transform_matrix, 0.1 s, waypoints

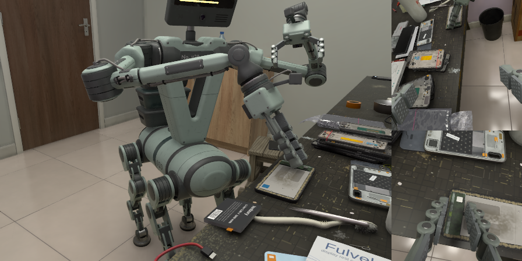R 720 -92 31, 54 28 -79, 47 -89 0, 28. L 472 150 193, 59 -50 -63, -74 -64 -18, 116. Camera 1132 -583 285, -82 48 -32, 49 87 3
right matrix: 0.701 0.465 0.540 0.720 0.371 -0.885 0.281 -0.092 0.609 0.003 -0.793 0.031; gripper: 0.028
left matrix: 0.315 -0.743 0.590 0.472 -0.580 -0.643 -0.501 0.150 0.752 -0.185 -0.633 0.193; gripper: 0.116

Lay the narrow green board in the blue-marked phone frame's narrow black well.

right matrix: 0.699 0.469 0.540 0.720 0.373 -0.883 0.283 -0.092 0.610 0.004 -0.792 0.031
